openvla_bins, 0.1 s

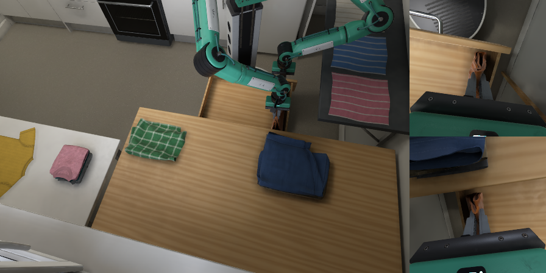R 360 -101 1311, 14 59 80, -96 -11 25, 7. L 417 -303 1403, 19 45 87, 95 13 -27, 7. Base. Camera 1984, -9 -43 -90

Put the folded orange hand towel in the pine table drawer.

123 129 133 127 131 126 11 123 129 133 127 131 127 9 128 128 128
